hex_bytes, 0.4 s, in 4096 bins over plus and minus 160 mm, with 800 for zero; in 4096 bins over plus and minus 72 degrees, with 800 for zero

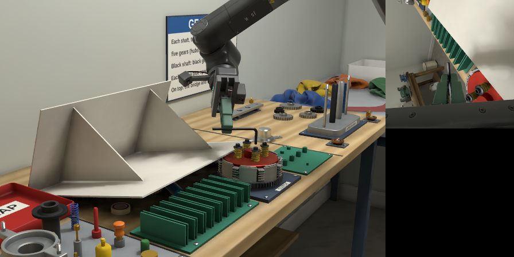R 74 265 1026, 2 56 -83, -7 83 56, 4. Base. Camera 394, 0 26 97, 100 -1 0

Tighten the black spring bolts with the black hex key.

80480C8128037F4803FFF800800800
